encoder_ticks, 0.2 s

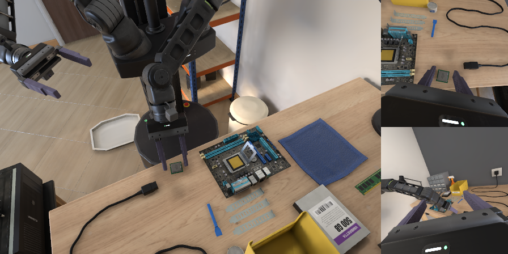R joints -29 -29 -79 127 52 64 55, 408 -355 282, 78 62 -7, 62 -78 -8, 110. L joints -20 67 27 76 97 -47 72, 622 -185 36, 52 -13 -85, -24 -97 0, 52. Torso joints 594. Camera 981 -256 656, -58 22 -78, 42 90 -7
1721,1719,1147,3497,2640,2776,2676,110,1822,2808,2358,2918,3156,1512,2868,52,594

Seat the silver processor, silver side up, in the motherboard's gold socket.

1721,1719,1147,3496,2640,2776,2676,110,1822,2813,2353,2920,3150,1517,2876,52,594
